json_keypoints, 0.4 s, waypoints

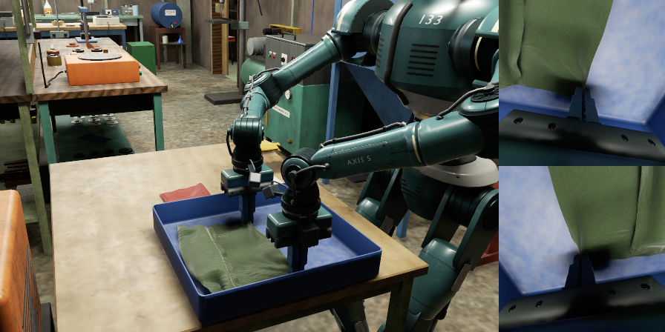R 468 -70 18, -1 0 -100, 100 -6 -1, 2. L 481 160 20, 0 0 -100, -100 8 0, 3. Base. Camera 891 757 518, -43 -83 -37, -89 45 2
{"right": {"points": [469.8, -69.7, 138.1, 457.3, -69.1, 18.3, 479.4, -70.3, 18.0]}, "left": {"points": [479.9, 159.8, 140.2, 469.3, 161.3, 20.2, 491.8, 159.5, 20.3]}, "base": [0.0, 0.0, 0.000]}

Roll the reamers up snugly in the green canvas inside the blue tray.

{"right": {"points": [470.6, -68.9, 151.2, 458.2, -69.1, 31.3, 481.3, -70.4, 31.1]}, "left": {"points": [483.0, 159.2, 152.2, 471.6, 160.7, 32.2, 495.0, 158.9, 32.3]}}
